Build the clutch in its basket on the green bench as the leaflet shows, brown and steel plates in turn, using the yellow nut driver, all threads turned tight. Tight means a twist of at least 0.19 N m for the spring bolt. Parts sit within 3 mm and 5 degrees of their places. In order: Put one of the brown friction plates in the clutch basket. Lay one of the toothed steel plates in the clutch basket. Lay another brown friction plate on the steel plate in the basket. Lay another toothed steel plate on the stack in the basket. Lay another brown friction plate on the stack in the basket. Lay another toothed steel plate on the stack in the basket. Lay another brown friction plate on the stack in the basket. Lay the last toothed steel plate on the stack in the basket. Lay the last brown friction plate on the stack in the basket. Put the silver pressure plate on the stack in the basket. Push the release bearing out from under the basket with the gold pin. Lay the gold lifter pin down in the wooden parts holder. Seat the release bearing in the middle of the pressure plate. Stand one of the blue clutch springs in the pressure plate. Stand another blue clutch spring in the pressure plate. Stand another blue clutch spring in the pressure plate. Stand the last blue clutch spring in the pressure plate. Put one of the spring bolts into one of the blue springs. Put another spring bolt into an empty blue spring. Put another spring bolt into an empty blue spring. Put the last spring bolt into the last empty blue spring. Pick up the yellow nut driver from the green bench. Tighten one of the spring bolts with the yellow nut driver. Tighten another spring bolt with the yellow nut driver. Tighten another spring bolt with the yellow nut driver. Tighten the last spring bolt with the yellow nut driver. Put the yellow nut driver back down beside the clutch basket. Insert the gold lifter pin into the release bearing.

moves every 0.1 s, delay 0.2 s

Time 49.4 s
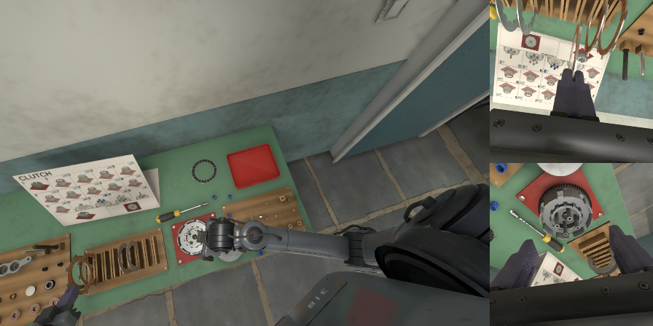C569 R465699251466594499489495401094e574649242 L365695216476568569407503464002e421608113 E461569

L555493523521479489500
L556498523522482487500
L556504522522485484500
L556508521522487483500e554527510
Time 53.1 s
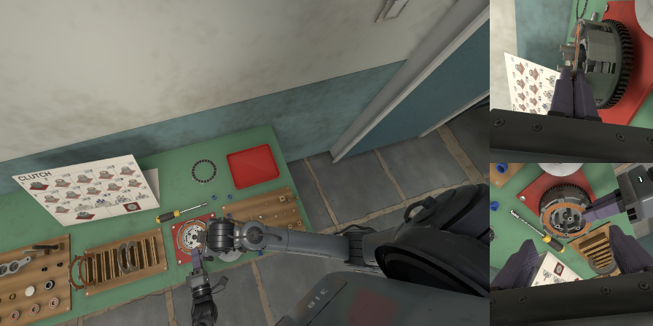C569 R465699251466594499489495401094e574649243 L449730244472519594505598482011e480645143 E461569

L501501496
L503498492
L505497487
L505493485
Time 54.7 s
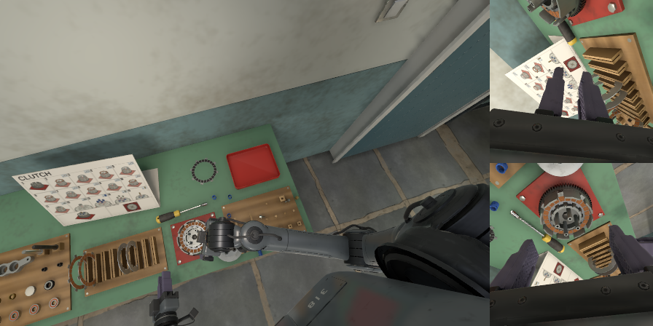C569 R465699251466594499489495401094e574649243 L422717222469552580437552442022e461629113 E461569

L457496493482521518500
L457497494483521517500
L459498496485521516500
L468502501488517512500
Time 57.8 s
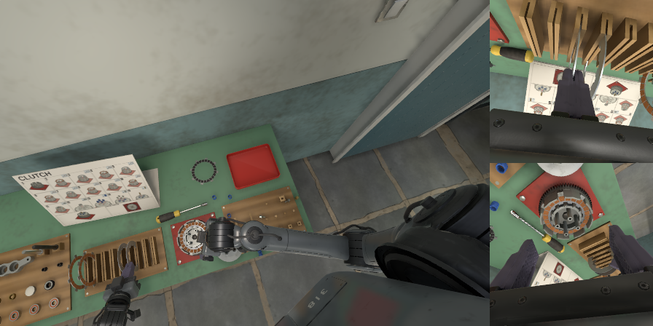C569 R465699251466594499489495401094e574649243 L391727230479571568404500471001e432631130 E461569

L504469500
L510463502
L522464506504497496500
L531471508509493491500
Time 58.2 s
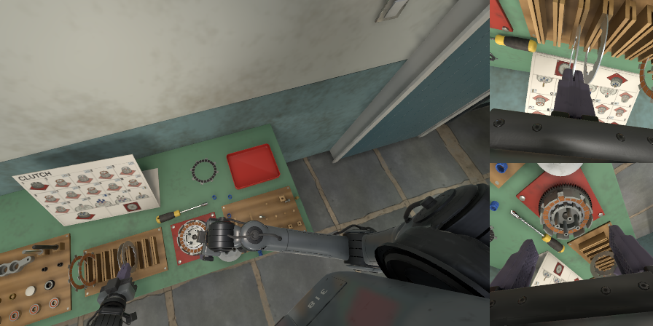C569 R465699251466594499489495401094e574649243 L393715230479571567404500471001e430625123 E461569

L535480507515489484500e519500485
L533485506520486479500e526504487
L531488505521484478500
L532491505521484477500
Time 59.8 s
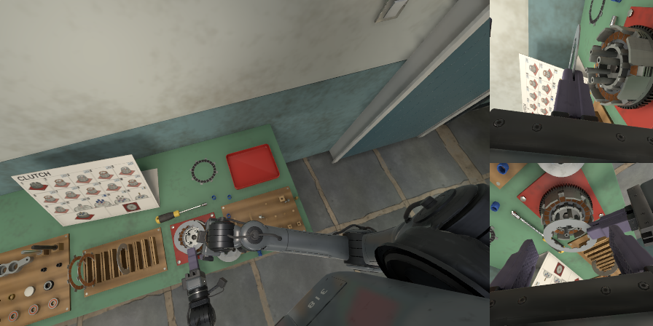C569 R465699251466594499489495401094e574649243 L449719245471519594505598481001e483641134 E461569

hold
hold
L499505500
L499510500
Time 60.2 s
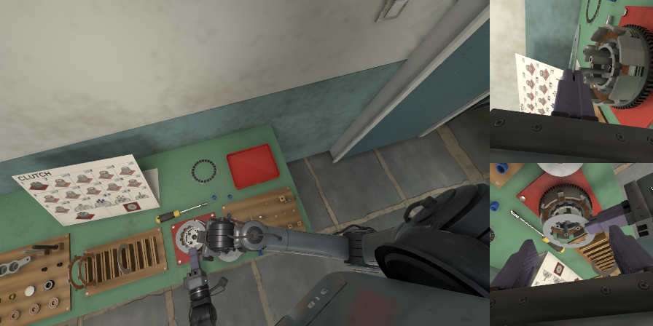C569 R465699251466594499489495401094e574649243 L449720244472520594505598481001e483642135 E461569

L500514501500500499500
L500516500
L500516500
L500514500
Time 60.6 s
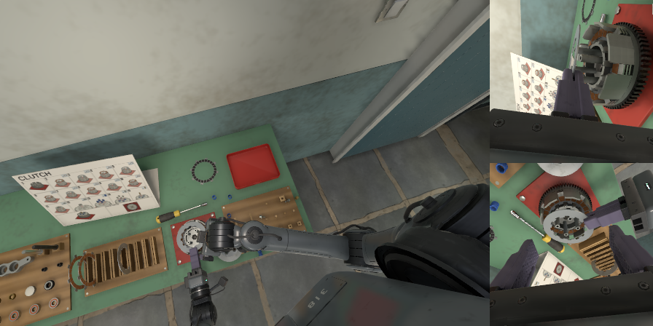C569 R465699251466594499489495401094e574649243 L449726244472520594506598481001e482644139 E461569

L500510500
L500506500
L500503500
hold
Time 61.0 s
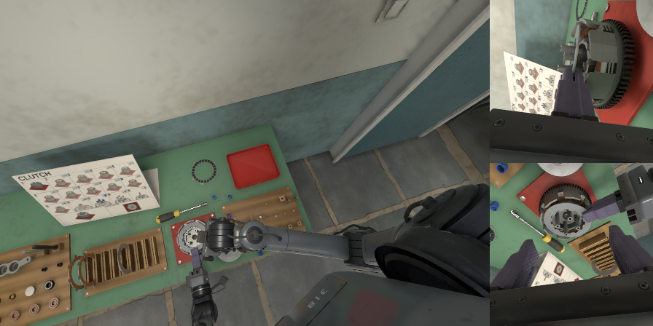C569 R465699251466594499489495401094e574649243 L449730244472520594506598481001e480645143 E461569

hold
L500500500500500500510
L500500500500500500507
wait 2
L500501500500500500500
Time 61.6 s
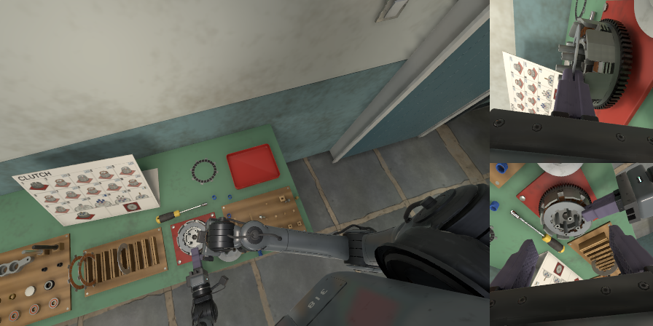C569 R465699251466594499489495401094e574649243 L449731244472520594506598481001e480645143 E461569

hold
L500501500
L501500497
L502499494
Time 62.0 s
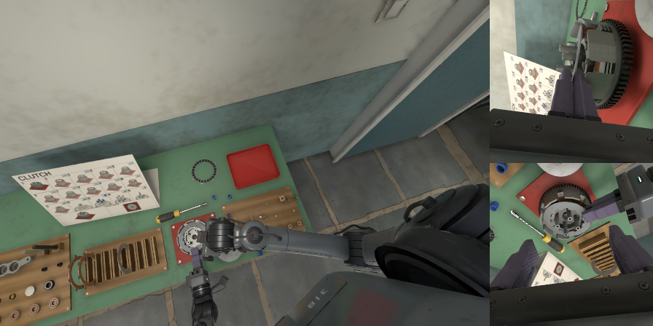C569 R465699251466594499489495401094e574649243 L449730244472520594506598481005e480645143 E461569

L503497489
L504495486
L504489485
L502484483498499502500
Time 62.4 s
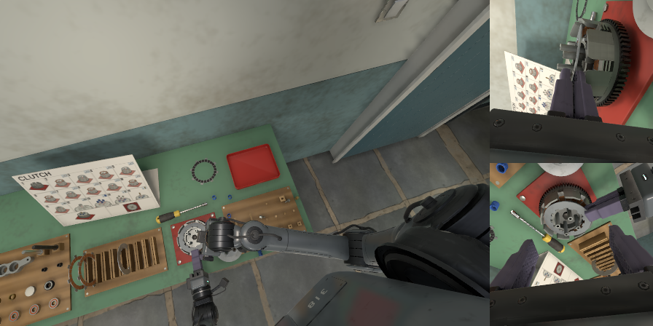C569 R465699251466594499489495401094e574649242 L450730241472520594506598481006e481644139 E461569

L488483481491498507500e504486470
L472485480484497513516
L457486480479498517500
L449488479475499518500
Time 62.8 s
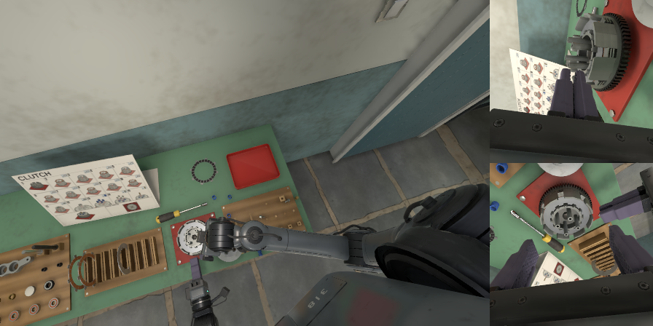C569 R465699251466594499489495401094e574649242 L447723233468527591499596472006e483638127 E461569

L444489478474501519500
L442490479474504518500
L441491480474508516500
L441491480476510515500
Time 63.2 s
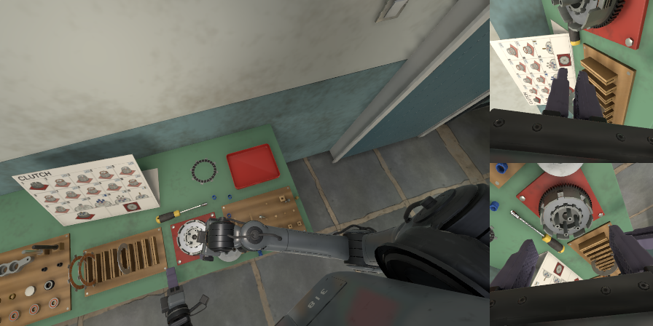C569 R465699251466594499489495401094e574649243 L425718224458548577474575439022e475633118 E461569

L441492481478513514500
L442494483480516513500e442483492
L441495484482519512500
L441496485484522511500
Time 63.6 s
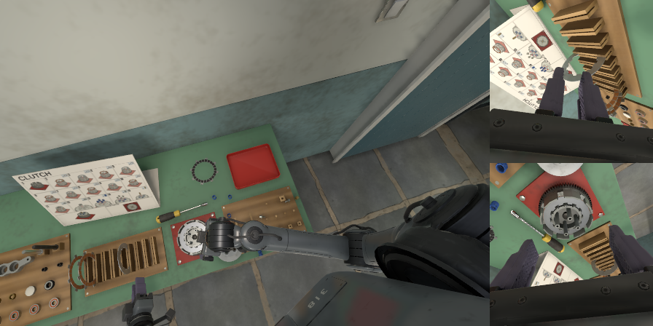C569 R465699251466594499489495401094e574649243 L399714216458563565448542425022e453628113 E461569

L442497486487525511500
L443498488490526511500
L444500490493527511500
L450502493496526510500
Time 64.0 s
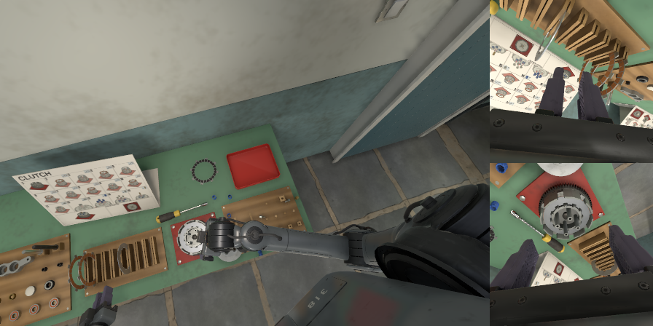C569 R465699251466594499489495401094e574649243 L373713209468571563419514443022e428618116 E461569

L466506500498517507500
L484511508499507503500
L497510508
L500503503500500500500
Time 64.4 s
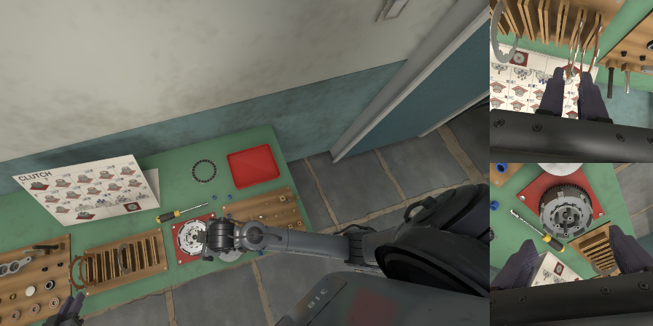C569 R465699251466594499489495401094e574649243 L354714208479571568405500470022e417618127 E461569

hold
hold
hold
hold
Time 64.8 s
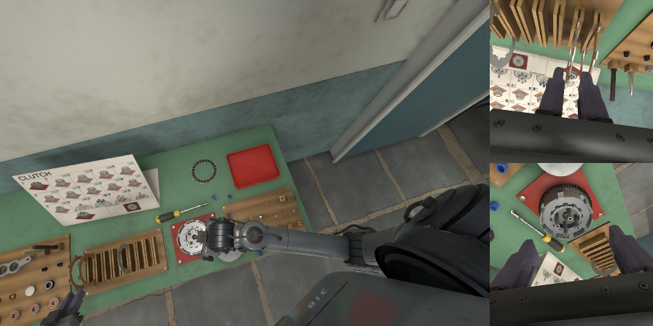C569 R465699251466594499489495401094e574649243 L354716209479571568404500471022e417618128 E461569

L498506506
L497513513500501500500
L496517517
L495517516
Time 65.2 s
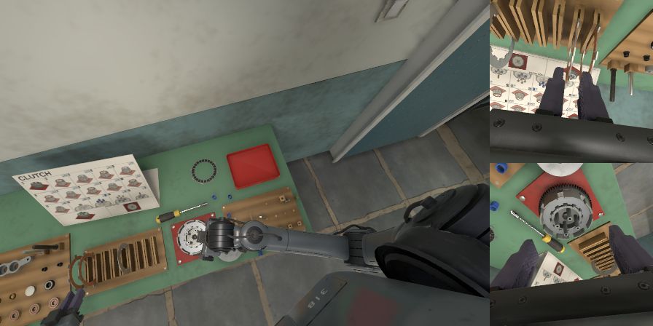C569 R465699251466594499489495401094e574649243 L353718211479571568404500471022e416621133 E461569

L496513512
L497509509
hold
hold
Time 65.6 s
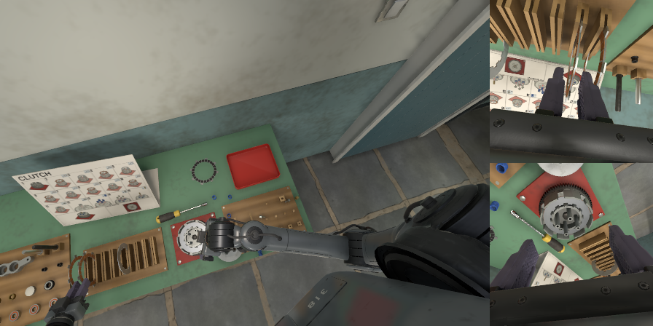C569 R465699251466594499489495401094e574649243 L352724218480570568404500471022e415625142 E461569

L500500499
L500500500500500500478
hold
hold
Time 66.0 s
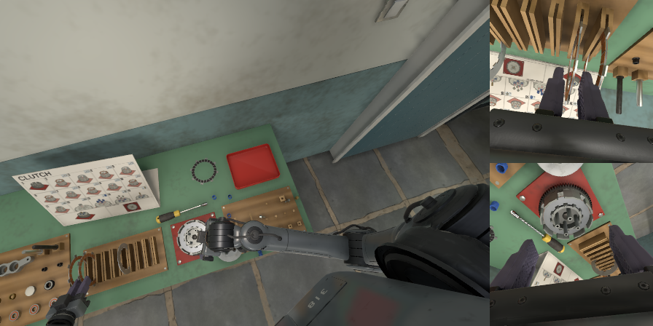C569 R465699251466594499489495401094e574649243 L351725218480570568404500471022e415625143 E461569

hold
hold
hold
hold
hold
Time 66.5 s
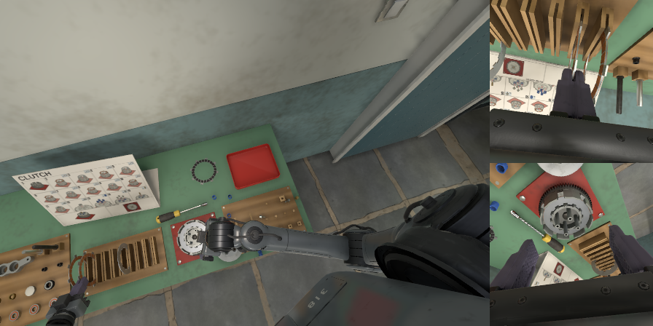C569 R465699251466594499489495401094e574649243 L351725218480570568404500471002e415625143 E461569

L500491500
L500479499
L501466496
L502456493
L505449488501500499500
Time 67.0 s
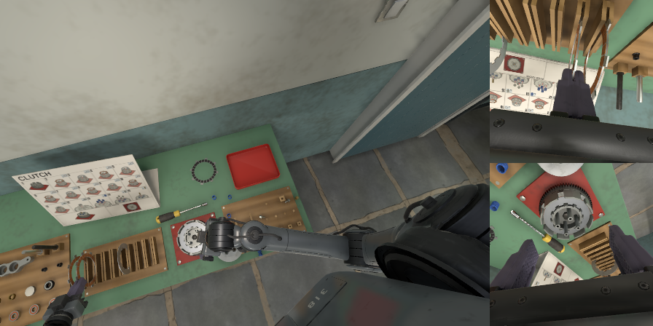C569 R465699251466594499489495401094e574649242 L351719218479571568404500471002e415621135 E461569

L511448485502499499500
L526457490505497496500e506466460
L542468499510494493500e514476465
L555479507514491490500
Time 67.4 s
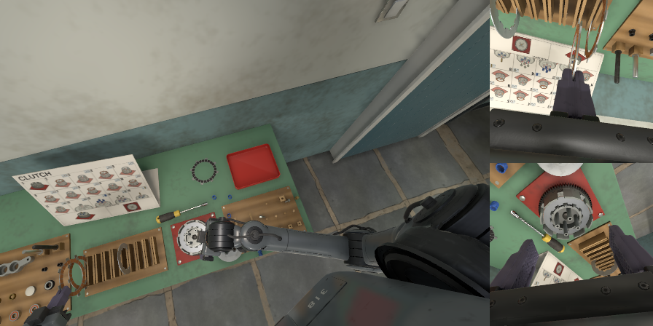C569 R465699251466594499489495401094e574649242 L355697213479570568405501470002e415607117 E461569

L561487512516490488500
L564493515517489486500
L563498516518489484500
L563502518518490482500
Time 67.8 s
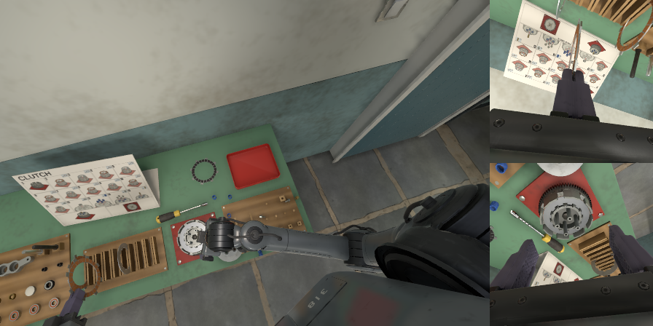C569 R465699251466594499489495401094e574649242 L380688216480558579412524460002e429607106 E461569

L562506519517490480500
L561511521517489478500e548528506
L559515522517489477500
L556520523517489476500
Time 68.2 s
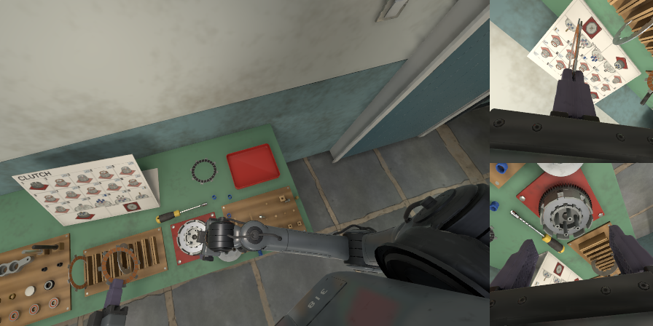C569 R465699251466594499489495401094e574649243 L407690224480542588431558457002e451620106 E461569

L554524524516489475500
L551528525515489474500
L548532526514489473500
L542536525512490474500
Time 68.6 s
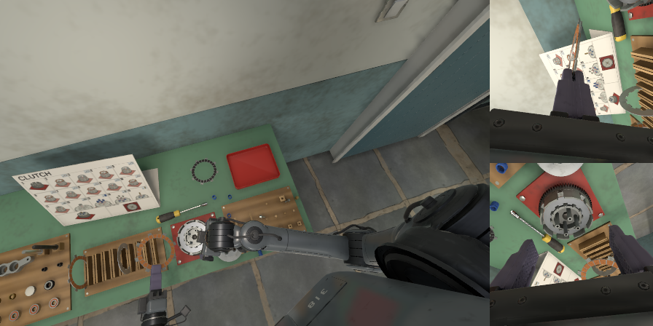C569 R465699251466594499489495401094e574649243 L432700234477527594465588466002e472632116 E461569

L535537522510491478500
L521531513506494486500
L509523504
L500513499499500499500
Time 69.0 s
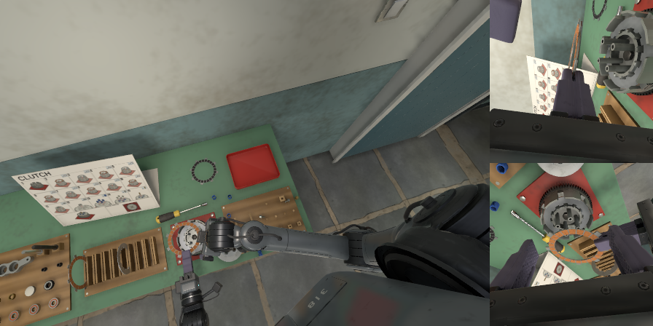C569 R465699251466594499489495401094e574649243 L449715244472519594503598481002e485641133 E461569

hold
hold
hold
L500504500
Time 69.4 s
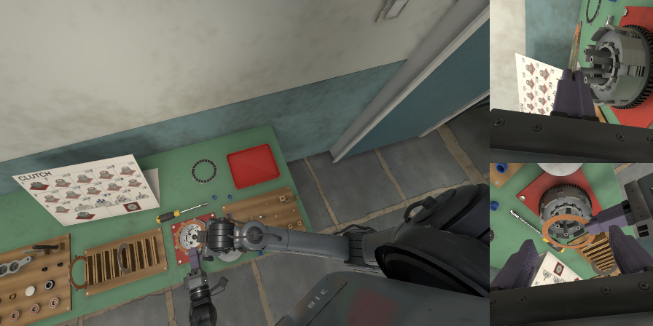C569 R465699251466594499489495401094e574649243 L450720244471520594506598481002e484642135 E461569

L500509500
L500514500501500500500
L500517500
L500516500
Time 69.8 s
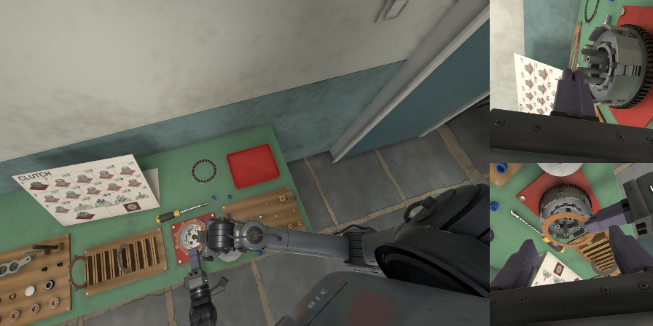C569 R465699251466594499489495401094e574649243 L450722244471520594505598481002e483643138 E461569

L500514500
L500510500
L500507500
hold
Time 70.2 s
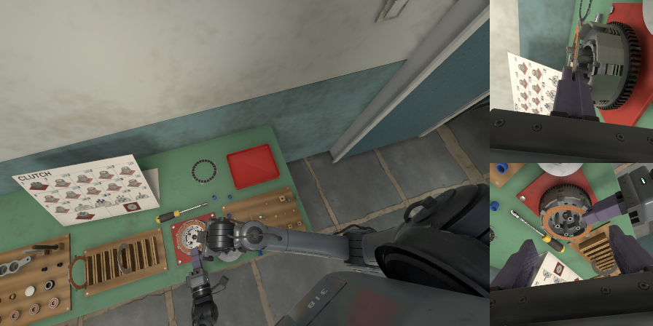C569 R465699251466594499489495401094e574649243 L450729244471519594505598482002e481645143 E461569

hold
hold
L500500500500500500510
L500500500500500500507
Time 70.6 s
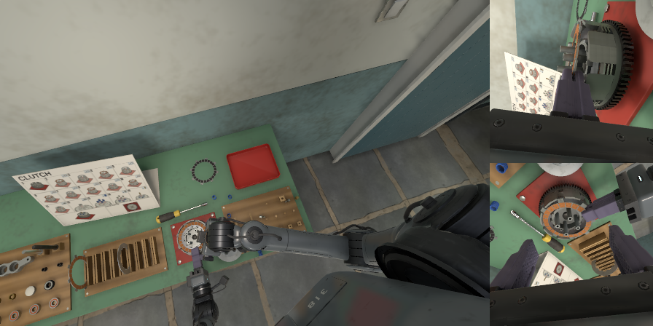C569 R465699251466594499489495401094e574649243 L450730244471520594506598481002e481645143 E461569

hold
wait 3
L500500498
L501499495
L503498492
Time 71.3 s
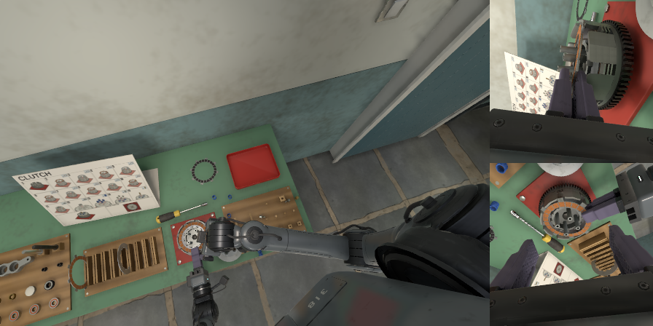C569 R465699251466594499489495401094e574649243 L450730244471520594506598481008e481645143 E461569

L504496489
L504492486
L504487483
L497484482496500504500
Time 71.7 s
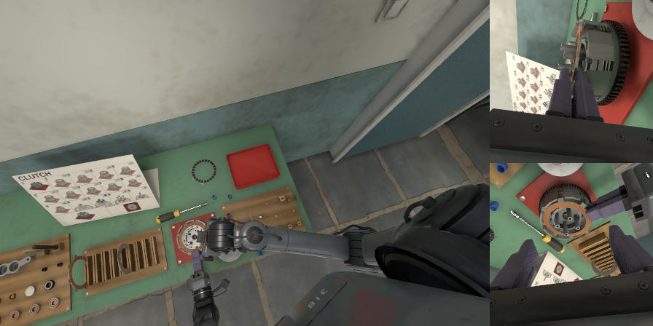C569 R465699251466594499489495401094e574649243 L451729241471520594506598481008e483643138 E461569

L486485481490501511500
L473487481484503517514
L464490481480505521500e480487471
L459492482479508523500
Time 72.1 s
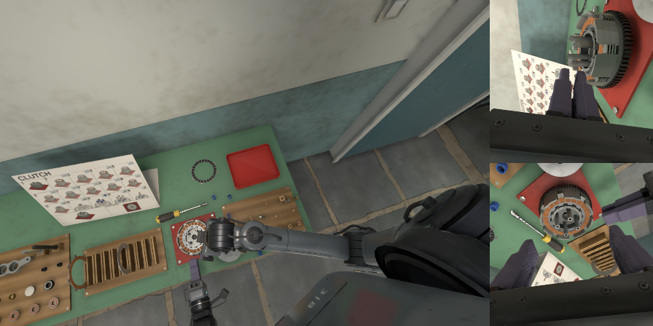C569 R465699251466594499489495401094e574649243 L447722232470526592495595471008e483637126 E461569

L457492484479510523500
L456493485479512522500
L455494486480514521500
L453494487480516521500
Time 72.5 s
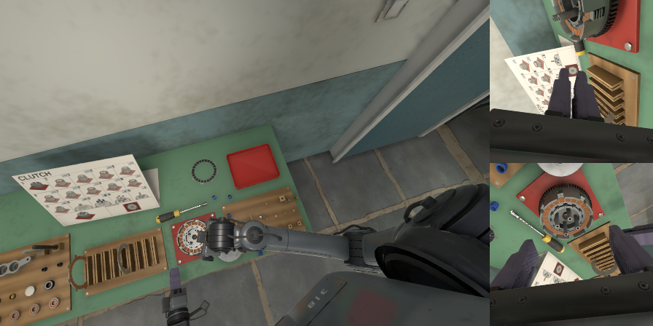C569 R465699251466594499489495401094e574649243 L429719225469544584459574446022e469632116 E461569

L454495488481518520500
L454496490482520519500
L454496490483520519500
L454497492484521519500
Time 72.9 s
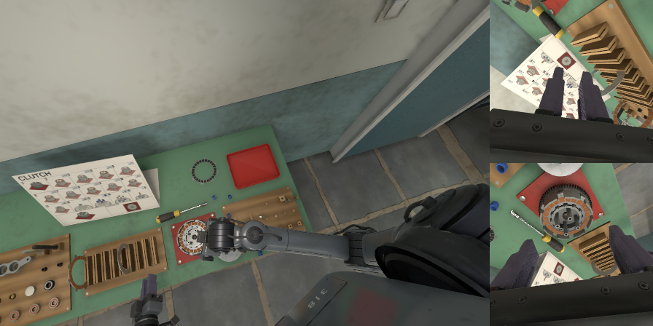C569 R465699251466594499489495401094e574649243 L409716219474559576426539445022e447625113 E461569

L455499494485521517500
L464502499489517513500
L479508506494509507500
L493510509498503502500
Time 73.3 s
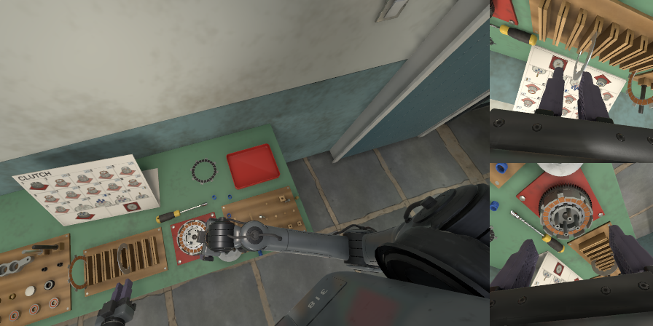C569 R465699251466594499489495401094e574649243 L389715216479569569406505466022e429619116 E461569

hold
L500501501
hold
hold
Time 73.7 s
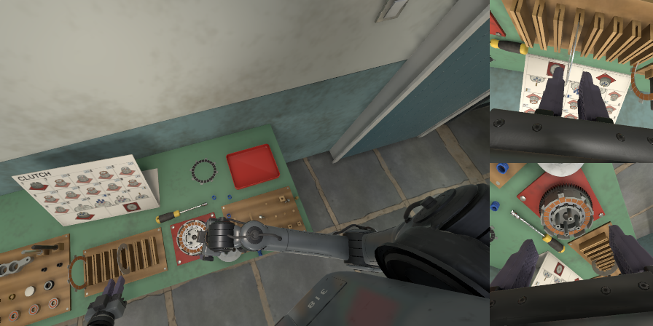C569 R465699251466594499489495401094e574649243 L385718219480571568404500471022e428622120 E461569

hold
L499504503
L498508507
L497511513500499500500
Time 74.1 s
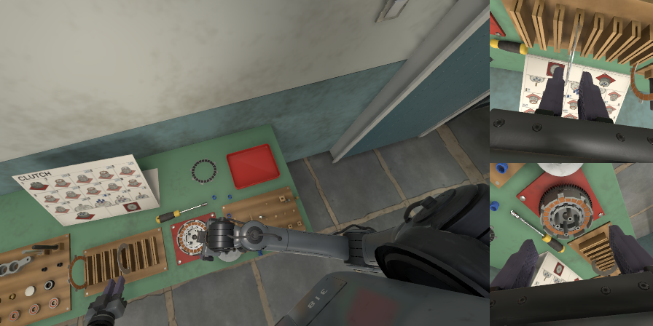C569 R465699251466594499489495401094e574649243 L385718219480571568404500471022e428622120 E461569

L496513515
L497514514
L497512512
L498508508
